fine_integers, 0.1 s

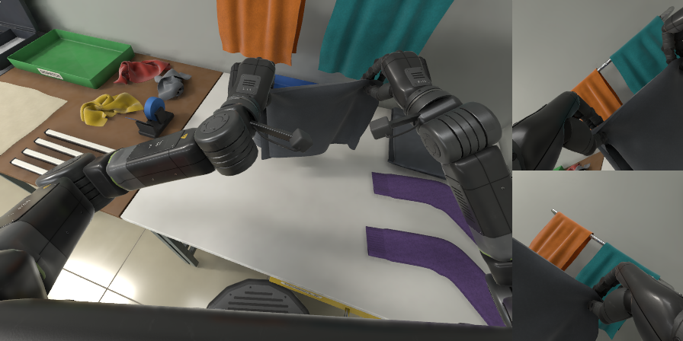R 521 -217 1112, 69 15 -70, 69 15 71, 2, tips 17 35 124, 22 53 126, 7 52 127, -13 47 122, -27 49 110. L 486 2 1112, 69 -12 -71, -70 12 -71, 3, tips 15 -32 124, 21 -51 126, 3 -50 126, -12 -48 122, -28 -88 110. Base. Head 3 56. Camera 66 2 1433, 55 3 -83, 5 -100 0
52055,-21692,111203,15869,19621,8178,196,1742,3537,12403,2222,5294,12641,708,5173,12700,-1279,4745,12201,-2716,4914,10953,48589,224,111230,-16217,19330,-7991,331,1487,-3229,12428,2136,-5112,12591,300,-5007,12597,-1244,-4806,12189,-2752,-8762,10970,0,0,0,518,9758

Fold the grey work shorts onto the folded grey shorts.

52071,-21792,111229,15877,19601,8181,0,1930,6983,10714,1858,3028,11552,498,3864,11971,-1276,4818,12194,-2707,4911,10953,48561,327,111212,-16213,19343,-7981,0,1940,-6779,10772,1847,-2773,11445,485,-3922,11998,-1219,-4755,12166,-2713,-8879,10971,2,-6,-2,517,9756
